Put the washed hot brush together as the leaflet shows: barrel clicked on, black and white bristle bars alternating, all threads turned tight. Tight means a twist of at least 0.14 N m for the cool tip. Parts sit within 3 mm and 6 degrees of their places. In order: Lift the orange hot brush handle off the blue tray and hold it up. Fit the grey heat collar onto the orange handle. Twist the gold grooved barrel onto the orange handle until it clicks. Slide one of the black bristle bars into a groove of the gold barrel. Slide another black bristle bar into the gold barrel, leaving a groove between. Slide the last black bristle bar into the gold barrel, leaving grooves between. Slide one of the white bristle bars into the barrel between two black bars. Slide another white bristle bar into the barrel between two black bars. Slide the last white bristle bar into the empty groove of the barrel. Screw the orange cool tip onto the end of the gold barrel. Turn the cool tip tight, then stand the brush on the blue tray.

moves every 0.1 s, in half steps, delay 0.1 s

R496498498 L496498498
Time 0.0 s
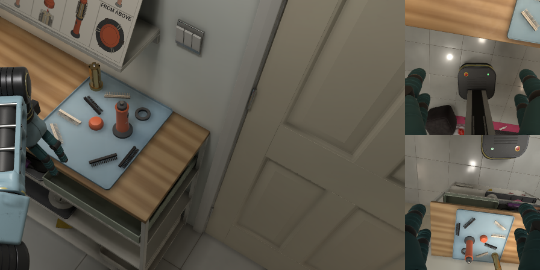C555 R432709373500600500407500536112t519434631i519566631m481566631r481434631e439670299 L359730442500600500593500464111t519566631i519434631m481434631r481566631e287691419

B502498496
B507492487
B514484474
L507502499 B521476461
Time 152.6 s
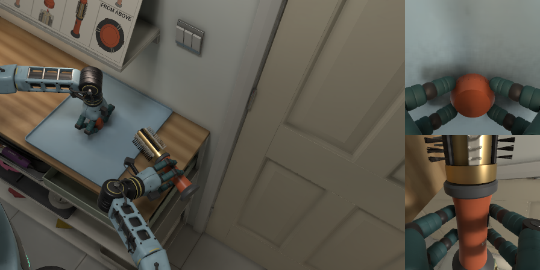C555 R512779407571539559537409515034t518475630i519525630m481524630r481476630e508745307 L448803461500600500550500587030t519524608i519477609m481477609r481523609e372745448

Li500510495m500510495
Lr500492496
Lt500494497
Lr500491496
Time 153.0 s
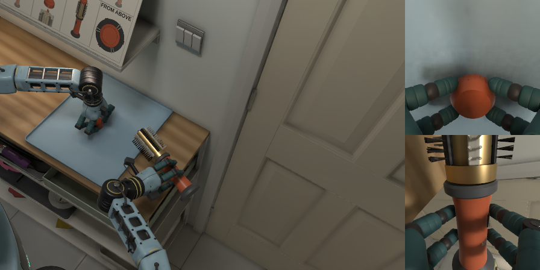C555 R512779407571539559537409515034t518475630i519525630m481524630r481476630e508745307 L448803461500600500550500587029t519523608i519478608m481478609r481522608e372745448

hold
Lt500493497m500510495r500490495
L499494497i500510495
L499488497
R497496497502500501500 L496474494501498498500
R493496497 L491458485502496496500
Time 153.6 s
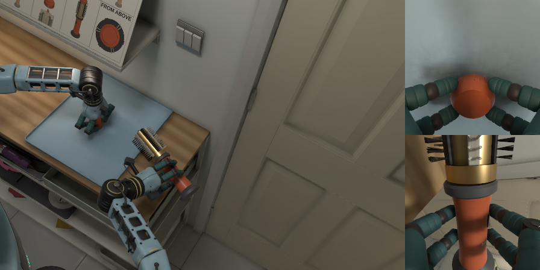C555 R512779407571539559538409515034t518475630i519525630m481524630r481476630e508745307 L447801461500600500549500587028t519523608i519478609m481478609r481522608e372745448

R482496497506498501500 L482442471498488490500
R466496498512498503500 L473426451493478480500
R449494498517496505500 L465416439485464470500
R435490500520494509500 L459410433471450461500
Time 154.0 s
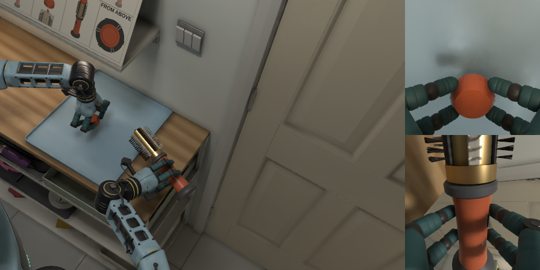C555 R508778407570537561539409511034t518475630i519525630m481524630r481476630e507747307 L444791455511599498539497592028t519523608i519478609m481478609r481522608e362740446

R426488499524492510500t501531487i499454471m499455471r499545471 L462410436457442458500
R424490500526492511500i499454471m499455471r499545471 L470412444446438457500e397446451
R426488501526492511500i499454471m499455471r499545471e491520511 L478414454439438461500
R428490502524492510500i499454471m499455471r499545471e489518515 L484416461430440466500
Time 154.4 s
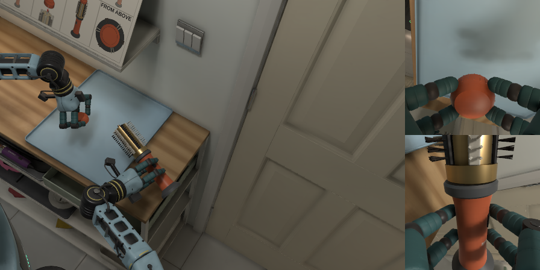C555 R495777407565532569544410500034t519475630i519525630m481524630r481476630e506751309 L440776445537591482507516598028t519523608i519478609m481478609r481522608e344730438

R428488500524492510500i499454471m499455471r499545471e489516515 L488418467424444470500
R428490500521492511500 L492416468418448473500
R433490499521492511500 L497414472417454480500
R436492501518492510500 L500414474417460486500
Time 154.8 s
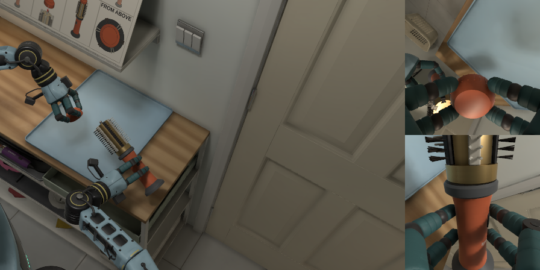C555 R483775408560527576550414491034t519475630i519525630m481524630r481476630e504754311 L439762439560571462484557581028t519523608i519478609m481478609r481522608e335727431

R447494501514494508500 L505420478428470491500
R461496501511496505500 L505436483443480495500
R476498501507498503500 L505456489464488498500
L503476493480494500500
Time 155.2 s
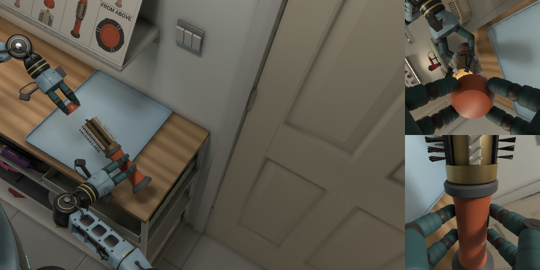C555 R476775408557524579554417487034t519475630i519525630m481524630r481476630e501757313 L440751436569552450477581553028t519523608i519478609m481478609r481522608e334726429

hold
hold
hold
L506502492
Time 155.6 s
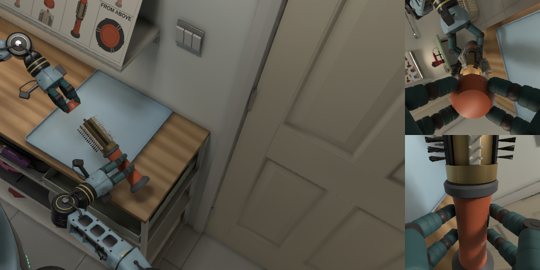C555 R475775408556524579554417487034t519475630i519525630m481524630r481476630e501758314 L440749436569551448476583550028t519523608i519478609m481478609r481522608e334726429

L513506484500502500500
L523512477
L529516473499504502500
L528516475
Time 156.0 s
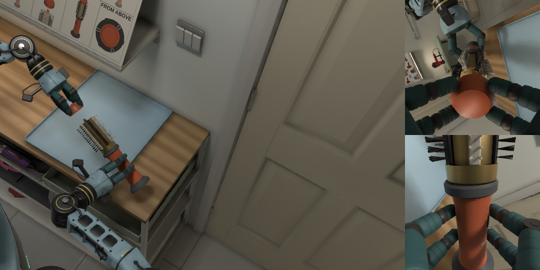C555 R475775408556524579554417487034t519475630i519525630m481524630r481476630e501757314 L443751433568551447477583550028t519523608i519478609m481478609r481522608e336727431

L522514479
L516510483
L513508486
L509506489
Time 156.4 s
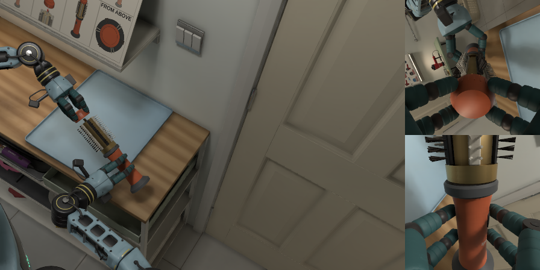C555 R475775408556524579554417487034t519475630i519525630m481524630r481476630e501757314 L447754430568551447477583550028t519523608i519478609m481478609r481522608e338728433

L507504490
hold
hold
L500498496502500501500
hold
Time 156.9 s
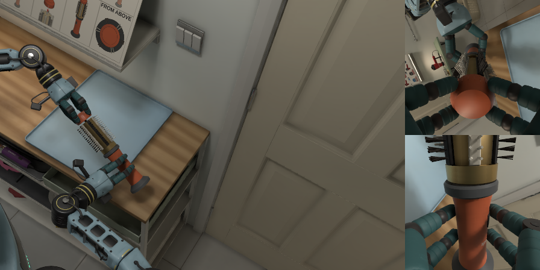C555 R476775408556524579554417487034t519475630i519525630m481524630r481476631e501758313 L448754430568551447477583550028t519523608i519478609m481478609r481522608e338728433

hold
hold
L500500496533524475500
L500500496564550447500
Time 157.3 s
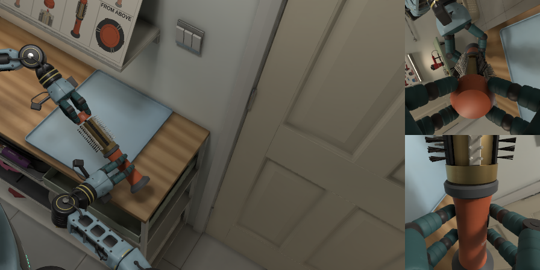C555 R476775408556524579554417486034t519475630i519525630m481524630r481476631e501758313 L448754430568551447477583551028t519523608i519478609m481478609r481522608e338728433

L500500496587566429500
L502500496593572425500
L502500496595572425500
L500500496595572425500
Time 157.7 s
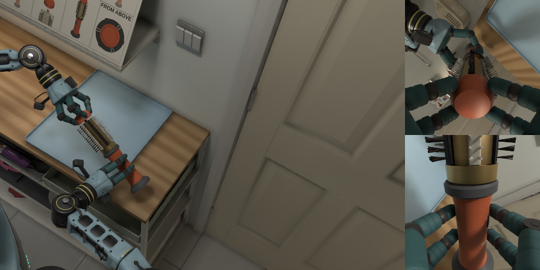C555 R476775408556524579554417487034t519475630i519525630m481524630r481476631e501758313 L448754430568551447528549583028t519523608i519478609m481478609r481522608e338729434

L501498494594572423500e503512503
L501498494594572423500
L500498496594572423500
L500500496593572425500
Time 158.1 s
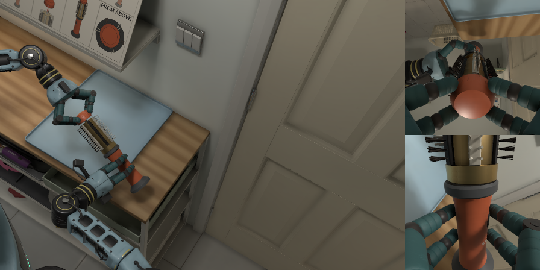C555 R476775408556524579554417486034t519475630i519525630m481524630r481476631e501758313 L448754430568551447569482570028t519523608i519478609m481478609r481522608e338731434

L500500496593572425500m500511494
L500500496593570425500
L500500496593570425500
L500498496594572423500
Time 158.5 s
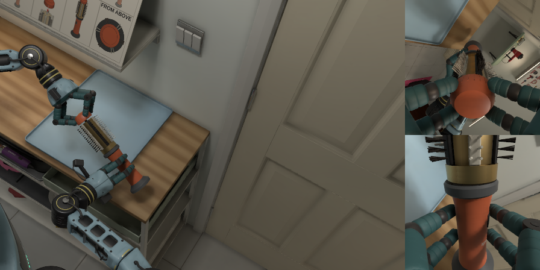C555 R476775408556524579554417486034t519475630i519525630m481524630r481476631e501758313 L448754430568551447567427514028t519523608i519478609m481478609r481522608e338731434

Re499498502 L500498496594572423500e503514503
L500500496593572425500
L502500496593572425500
L500498496593572425500
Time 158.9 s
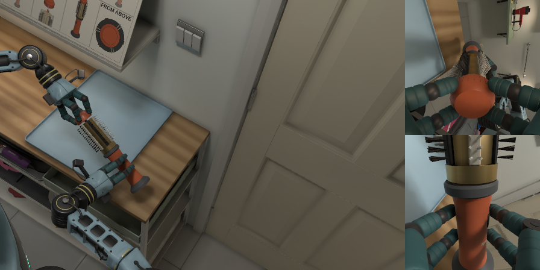C555 R476775408556524579554417486034t519475630i519525630m481524630r481476631e501757313 L448754430568551447523417449028t519523608i519478608m481478609r481522609e338733434

L500498496593572425500
L500498496593572425500
L499498497594574423500
L496496498591572426500
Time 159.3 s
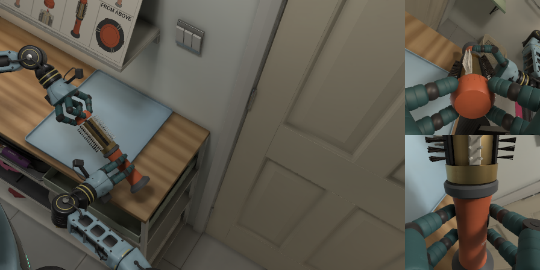C555 R476775408556524579554417486034t519475630i519525630m481524630r481476631e501757313 L448754430568552448465460415028t519523608i519478608m481478609r481522609e338734434

L496496498567552446500
hold
hold
hold
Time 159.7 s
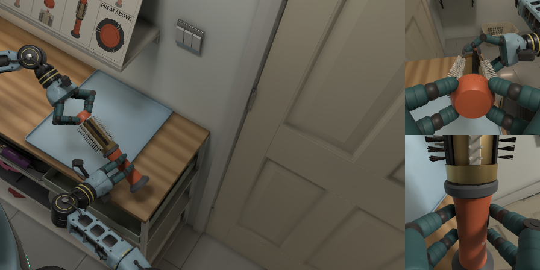C555 R475775408556524579554417486034t519475630i519525630m481524630r481476631e501757314 L448754430568551448437504423028t519523609i519478608m481478609r481522609e338734434

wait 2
Lt500497498i500505498m500505497r500495497
Lt500500499i500499500m500501500r500500499
Lt500502500i500498500m500498500r500502500
Lt500502502i500497501m500497501r500503501
Lt500502502
hold
Li500499501m500499501r500501501
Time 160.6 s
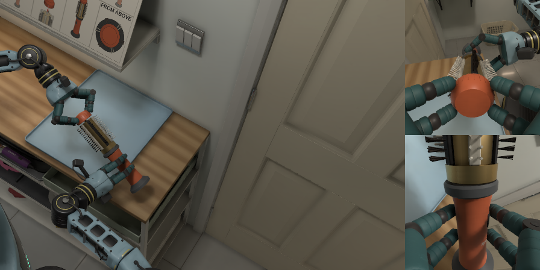C555 R476775408556524579554417487034t519475630i519525630m481524630r481476631e501757313 L448754430568551447437504423035t519526611i519475610m481474610r481526610e338734434

hold
L499498497483488514500
L499498497453464539500
L499498497424442561500e501498503
L500498496409430574500
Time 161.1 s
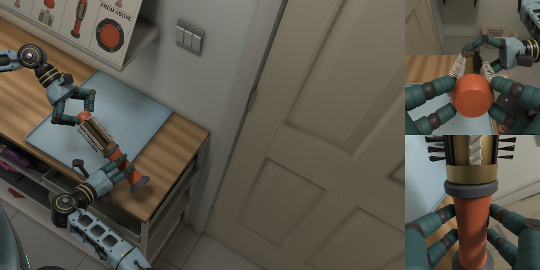C555 R475775408556524579554417487034t519475630i519525630m481524630r481476630e501757314 L448754430567551447451477416036t519526611i519474610m481474611r481526610e338734434

L499498497403426578500
L499498497403424578500
L499500497403424580500
L498498495403424580500
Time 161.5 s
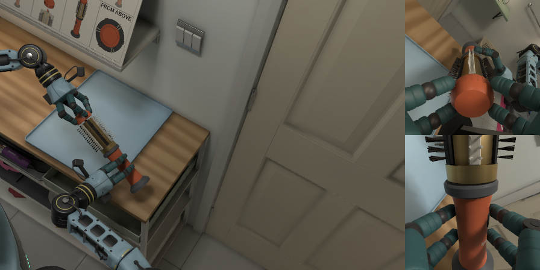C555 R475775408556524579554417487034t519475630i519525630m481524630r481476630e501757314 L448754430568551447509423437036t519526611i519474610m481474611r481526610e338733434

L498498495403426580500e501496503
L500498496403426578500
L499498497403426578500
L499498497403424578500
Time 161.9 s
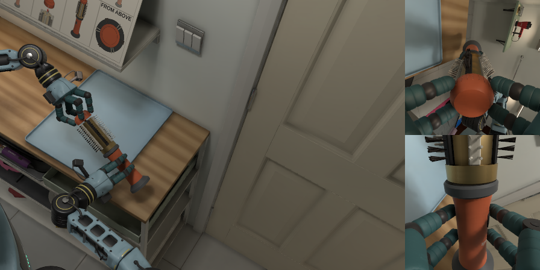C555 R475775408556524579554417487034t519475630i519525630m481524630r481476631e501757314 L448754430567551447561421502036t519526611i519474610m481474611r481526610e338732434

L499498497403424580500
L500498496403426580500
L499498497403426580500e501500503
L499498497403426578500
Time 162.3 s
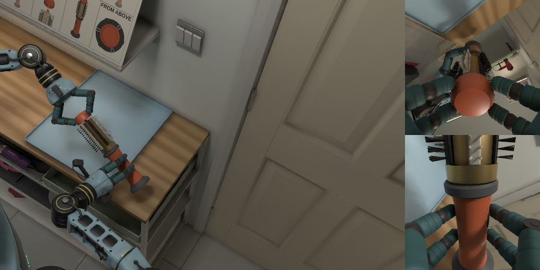C555 R475775408556524579554417487034t519475630i519525630m481524630r481476631e501757314 L448754430568551447571474565036t519526611i519474610m481474611r481526610e338730434

L499498497403426578500
L500498496403426580500
L500498496403426580500
L499498497403426580500
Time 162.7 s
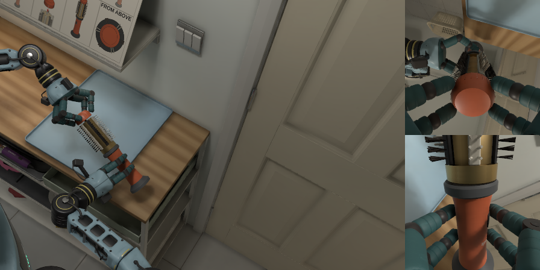C555 R475775408556524579554417487034t519475630i519525630m481524630r481476631e501757314 L448754430568551447532544584036t519526611i519474610m481474611r481526610e338729434

L499498497403426578500
L499498497403424578500
L499498497403424578500
L499498497403426580500e504492502
